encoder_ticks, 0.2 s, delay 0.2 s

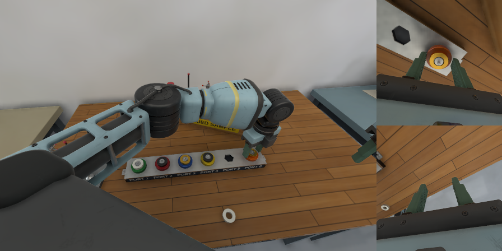R joints 119 47 -93 86 -85 93 -154, 552 -312 178, 0 -1 -100, 21 -98 1, 51. L joints 105 -4 -94 55 88 -83 108, 557 -48 56, -1 -1 -100, 75 -66 0, 51. Torso joints 452. Base. Head 24 45. Camera 161 33 519, 65 29 -71, 41 -91 0
3397,2588,987,3025,1076,3108,297,51,3242,2007,975,2675,3048,1105,3272,51,452,0,0,2048,2321,2561

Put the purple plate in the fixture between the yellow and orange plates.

3400,2589,988,3027,1076,3110,298,51,3280,2013,975,2693,3078,1086,3281,51,451,0,0,2048,2320,2561
